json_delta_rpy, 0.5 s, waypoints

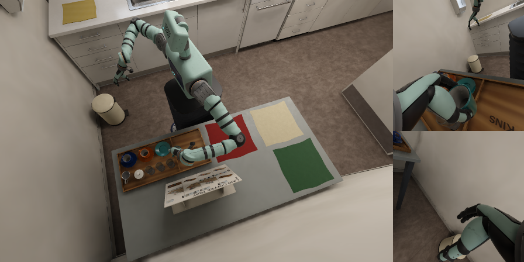R 403 -293 1004, -5 0 -100, 100 0 -5, 72, tips 13 -3 105, 18 81 105, 3 82 106. L 284 369 987, -21 -23 -95, -73 68 -1, 48, tips 13 -13 104, 18 -76 107, 4 -72 105. Base. Camera 326 726 2066, -18 -35 -92, -87 48 -2

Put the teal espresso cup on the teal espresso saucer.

{"right": {"position": {"x": 0.3, "y": -0.2, "z": -0.2}, "thumb": {"thumb_x": 0.1, "thumb_y": 0.1, "thumb_z": 0.0}, "index": {"index_x": 0.0, "index_y": 0.2, "index_z": 0.0}, "middle": {"middle_x": 0.0, "middle_y": 0.2, "middle_z": 0.0}}, "left": {"position": {"x": 32.3, "y": -49.1, "z": -5.6}, "rotation": {"roll": 0.0, "pitch": -0.2, "yaw": -31.9}, "grip": 0.43, "thumb": {"thumb_x": -0.5, "thumb_y": -13.9, "thumb_z": -2.1}, "index": {"index_x": 0.0, "index_y": 1.4, "index_z": 0.3}, "middle": {"middle_x": 0.4, "middle_y": 10.3, "middle_z": -1.4}}, "base": {"forward": 0.2, "left": 0.0, "turn_left": 0.0}}
